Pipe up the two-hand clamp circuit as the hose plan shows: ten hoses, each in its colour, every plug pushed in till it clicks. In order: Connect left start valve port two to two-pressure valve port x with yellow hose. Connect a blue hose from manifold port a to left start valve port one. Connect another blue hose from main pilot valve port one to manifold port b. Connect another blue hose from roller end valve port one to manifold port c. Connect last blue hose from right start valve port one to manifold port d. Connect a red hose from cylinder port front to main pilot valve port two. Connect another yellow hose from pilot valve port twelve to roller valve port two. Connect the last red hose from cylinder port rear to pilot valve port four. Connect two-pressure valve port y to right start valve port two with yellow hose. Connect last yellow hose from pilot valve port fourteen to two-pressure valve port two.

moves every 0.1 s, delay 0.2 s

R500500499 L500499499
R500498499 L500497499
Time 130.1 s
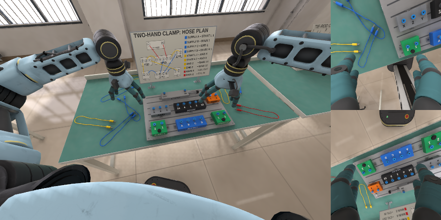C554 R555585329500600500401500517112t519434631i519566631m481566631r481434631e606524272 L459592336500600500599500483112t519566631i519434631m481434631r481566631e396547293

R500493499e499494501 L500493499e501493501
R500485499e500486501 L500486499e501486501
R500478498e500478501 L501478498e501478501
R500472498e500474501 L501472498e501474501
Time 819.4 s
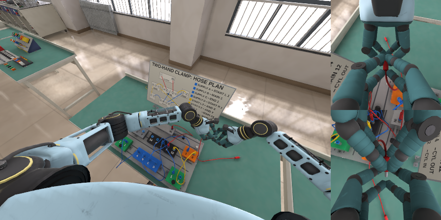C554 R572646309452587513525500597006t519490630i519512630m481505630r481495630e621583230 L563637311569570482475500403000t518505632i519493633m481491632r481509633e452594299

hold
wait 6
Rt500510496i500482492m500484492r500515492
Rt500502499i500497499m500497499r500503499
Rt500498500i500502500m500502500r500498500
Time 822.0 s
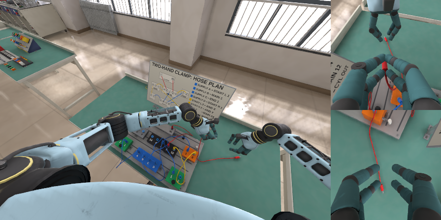C554 R607662301478598500501500600022t519481631i519519631m481519631r481481631e623580229 L563637311569570482475500403000t518503631i519494633m481491632r481508633e452594298

R547542487501488483500 Lt500481489i500530481m500531482r500468480
R537538489501491487500 Li500531480m500532481r500467479
R524531493501495491500 Lt500480488i500532479m500533480r500466478
R514522495 Lt501479488i500533478m500534479r500465477
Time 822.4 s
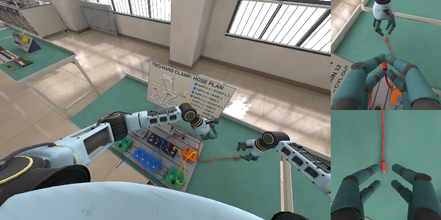C554 R624677298496600499488500599022t519481631i519519631m481519631r481481631e621584231 L563637311569570482475500403000t518503631i519494633m481491633r481507633e452594299

R505512498500499497500 Lt501479487i500534477m500534478r500464476
R501505499 Lt500478486i500535475m500535476r500463474
Lt500477485i500536474m500536475r500463473
Li500536473m500537474r500462472
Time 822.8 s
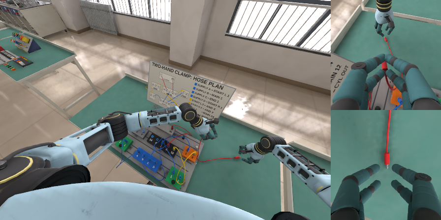C554 R626682297499600499486501599022t519481631i519519631m481519631r481481631e619587232 L563637311569570482475500403000t519503631i519494632m481491632r481507633e452594299

R499499499 Lt500476485i500537472m500538473r500461471
Lt500476484i500538471m500539472r500460470
Lt500475483i500539469m500539470r500459468
R499498499 Lt500474482i500540468m500540469r500458467
Li500541467m500541468r500458466
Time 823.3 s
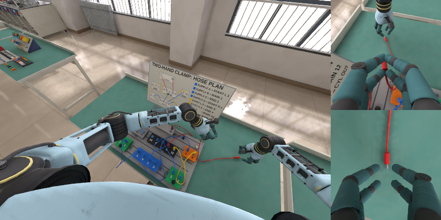C554 R626682297500600499486501599022t519481631i519519631m481519631r481481631e619587232 L563637311569570482475500403000t518503631i519494632m481492632r481507633e452594299

Lt500473481i500541466m500542467r500457465
Li500542465m500542466r500456464
Lt500472480i500543463m500543464r500456462
Lt501472479i500543462m500544463r500455461
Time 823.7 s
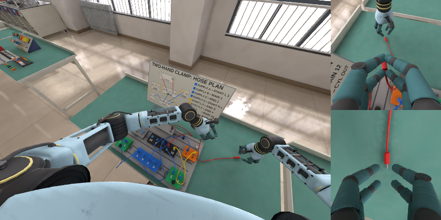C554 R626681297500600499486501599022t519481631i519519631m481519631r481481631e619587232 L563637311569570482475500403000t518503631i519494632m481492632r481507633e452594299

Lt501471479i500544461m500544462r500455460
Lt500470478i500545460m500545461r500454458
Lt500470477i500545458m500545459r500453457
Li500546457m500546458r500453456
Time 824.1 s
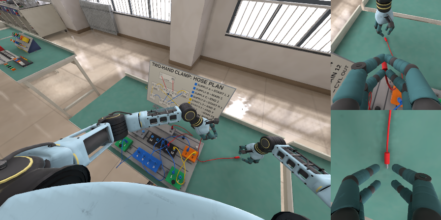C554 R626681297500600499486501599022t519481631i519519631m481519631r481481631e619587232 L563637311569570482475500403000t519502631i519494633m481492632r481507633e452594299

Lt500469476i500546456m500546457r500452455
Lt500469475i500547454m500547455r500452453
Lt500468475i500547453m500547454r500452452
hold
hold
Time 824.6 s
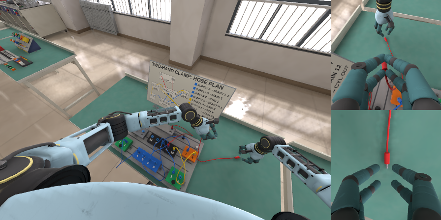C554 R626681297500600499486501599022t519481631i519519631m481519631r481481631e619587232 L563637311569570482475500403000t518502630i519494633m481492632r481507633e452594299

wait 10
R498500499
R498507499
R497515500
R498518500
R498517500
R499515499
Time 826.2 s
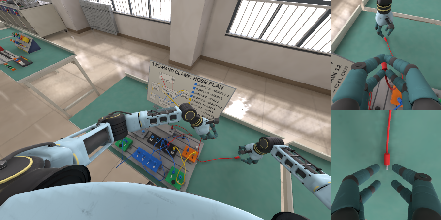C554 R626685297500600499486501599022t519481631i519519631m481519631r481481631e617589233 L563637311569570482475500403000t518502630i519494633m481492632r481507633e452594299

R498512499501500499500t500506500i500495500m500495500r500504501
R498507499
Rt500506499i500495500
Rt500506500i500495500m500495500r500505500
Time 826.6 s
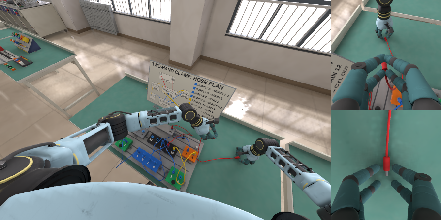C554 R626690297500600500486500599018t519484631i519517631m481517631r481483631e615592235 L563637311569570482475500403000t518502630i519494633m481492632r481507633e452594299

Rt500505500i500495500m500495500r500506500
Rt499500500i500499500
Rt500499500m500495500r500506500
Ri500501500m500495500r500506500
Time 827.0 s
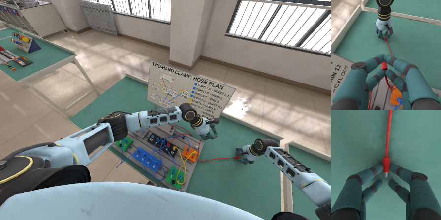C554 R626690297500600500486500599009t519488632i519514631m481511631r481488631e615592235 L563637311569570482475500403000t518502630i519494633m481492632r481507633e452594299

Rm500495500
Rt500503498i500495498m500496498r500504498
Rt500511496i500484493m500487493r500513493
Rt500517492i500474487m500478486r500522487
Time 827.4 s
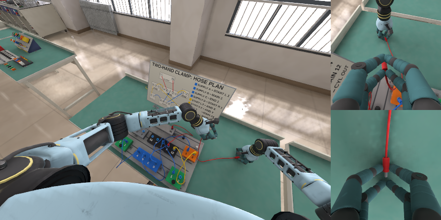C554 R626690297500600500486500599009t519488631i519513631m481506631r481493631e615592235 L563637311569570482475500403000t518502630i519494633m481492632r481507633e452594299

R499500499t500518491i500472485m500475484r500525484
R499492499m500476485
R499482499
R499468500500501500500m500477485
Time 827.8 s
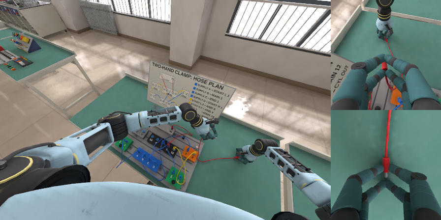C554 R626690297500600500486500599006t519490630i519511630m481505630r481495630e615592235 L563637311569570482475500403000t518502630i519494633m481492632r481507633e452594299

R497457500500501501500 L498498499
R495444502500502503500 L496491500501504502500
R493433503499503504500 L494482502502509506500
R492424504499503504500e519460492 L490469504504517511500
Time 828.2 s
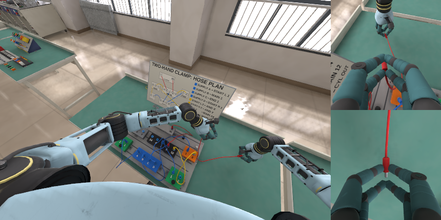C554 R625676298499600500488500599006t519490630i519511630m481505630r481495630e621584230 L563637311568571481474500404000t518502630i519494633m481492632r481507633e452593299

R491421504499503504500 L486459507507524515500
R490420505499503505500 L477457511510532517500
R487421507499504506500 L469461514512539517500
R480422511499506507500 L462469517514543515500
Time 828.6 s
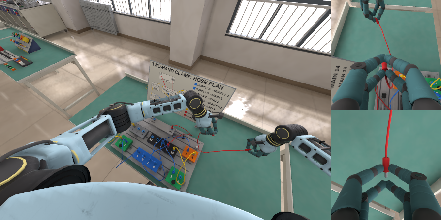C554 R622649299495600500492499600005t519490630i519511630m481505630r481495630e627569227 L558625314549582472449501414000t518502630i519494633m481492632r481507633e457582305

R471427516499508509500 L458477518515544514500
R460437523499510512500 L454483520516545511500e504468510
R450449530500512514500 L452488521516545509500
R441463536501515516500 L450491523517546506500
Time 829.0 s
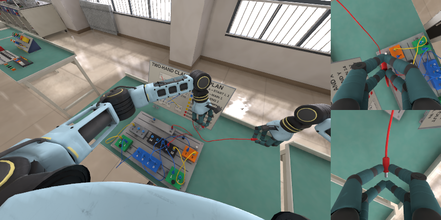C554 R613623305485599501501500600005t519490630i519511630m481505630r481495630e628564229 L543616320518594470412502452000t518502630i519494633m481492632r481507633e461570310

R435475539502516517500 L448494524517546504500
R432485540504516519500 L446497525517546501500
R431492540505516520500 L444499527516546499500
R431498540507516522500 L443502528515547497500
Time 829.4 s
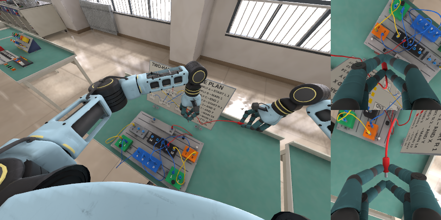C554 R588612320464593508522500598005t519490630i519511630m481505630r481495630e623575240 L522614330500599489401502515000t518502630i519494633m481492632r481507633e451564313

R431503539508517523500 L442505530514547495500e441494497
R432508539510516523500 L441509532513547493500e439496492
R434512537511516523500 L441512534511546492500
R440515533511514521500e474530507 L441518535509546491500
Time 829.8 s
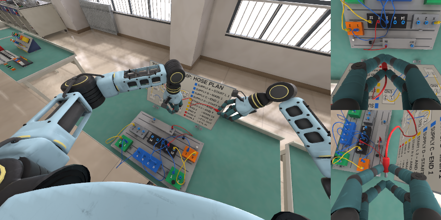C554 R566614333446581522539500592005t519490630i519511630m481505630r481495630e615586248 L505615340504600504421501562000t518502630i519494633m481492632r481507633e430562312

R449516528510513517500 L443524536507545490500
R462517520508510512500 L451531532505541490500
R475517513507507508500 L460536528504534491500
R488512505 L470542521503526493500
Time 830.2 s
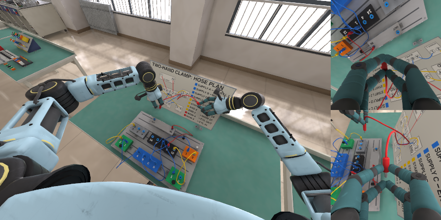C554 R546620345434563541553501585005t519490630i519511630m481505630r481495630e607595250 L484625354522597505471501596000t518502630i519494633m481492632r481507633e413565304

R496507501502502502500 L479546515502519495500
L487550508502512497500
R500500499 L493552504501508498500
L496552502501505498500
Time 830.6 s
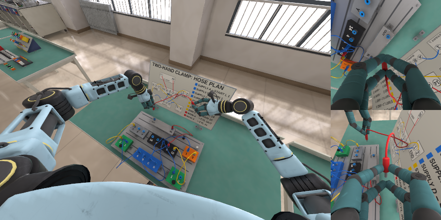C554 R544622346434561544555500583005t519490630i519511630m481505630r481495630e605598249 L476640359528596501492501600000t518502630i519494633m481492632r481507633e411571302

L497550502501504498500r500452452e517519501
L497542501501503499500
L498532500
L500518499501501500500
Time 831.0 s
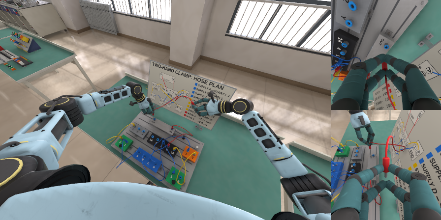C554 R544622346434561544555500583005t519490630i519511630m481505630r481495630e605598249 L475658361531595500499500600000t518502630i519494633m481492632r481506633e416578302

hold
L501501498
L501500498500500500500
hold
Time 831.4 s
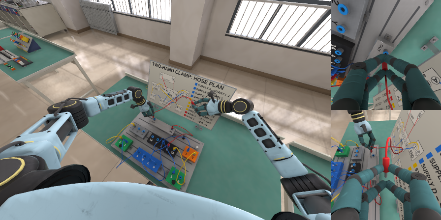C554 R544622346434561544555500583005t519490630i519511630m481505630r481495630e605598249 L474662361531595500500500600000t518502630i519494633m481492632r481506633e418580302

hold
L500499499
hold
hold
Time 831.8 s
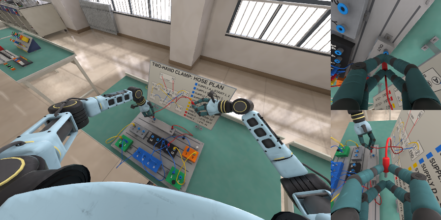C554 R544622346434560544555500583005t519490630i519511630m481505630r481495630e605598249 L475662361531595500500500600000t518502630i519494633m481492632r481506633e418580302

L501498499
hold
hold
hold
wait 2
